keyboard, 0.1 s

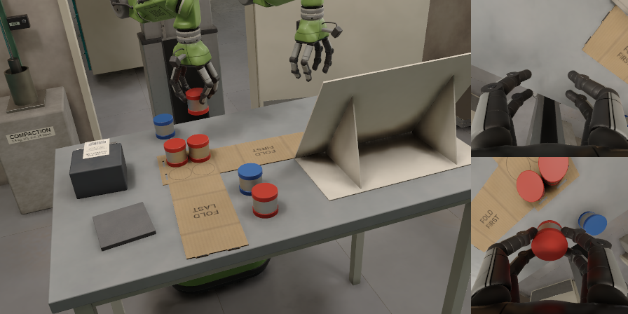R -141 499 1149, 0 100 1, -92 0 39, 35, tips 19 -25 146, 18 26 145, -18 26 146, -18 -26 146. L 177 495 1256, 0 100 0, -72 0 -70, 57, tips 19 36 146, 18 -36 146, -18 -37 146, -18 37 146. Base. Camera 635, -4 52 86, 100 8 0

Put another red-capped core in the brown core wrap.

R> a6 r1 s22 q3 x15 L> x1
